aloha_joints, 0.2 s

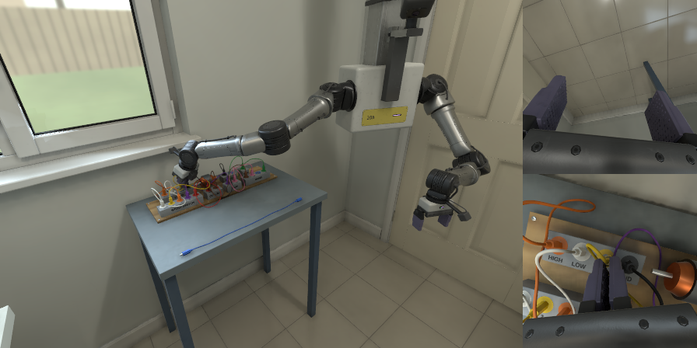R joints 72 46 108 64 -95 -51 21, 103 -898 884, -37 -38 -85, -78 62 6, 5. L joints 40 13 -62 95 41 -102 64, 449 8 765, 0 0 -100, 0 -100 0, 94. Torso joints 312. Base. Camera 1133 -692 1371, -90 12 -43, 15 99 -5
[0.690, 0.221, -1.084, 1.654, 0.716, -1.783, 1.115, 1.00, 1.263, 0.806, 1.880, 1.121, -1.664, -0.891, 0.361, 0.05, 0.312, 0.000, 0.000, 0.000]

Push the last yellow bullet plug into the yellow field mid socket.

[0.690, 0.221, -1.084, 1.654, 0.716, -1.783, 1.115, 1.00, 1.250, 0.812, 1.885, 1.098, -1.667, -0.893, 0.379, 0.00, 0.312, 0.000, 0.000, 0.000]
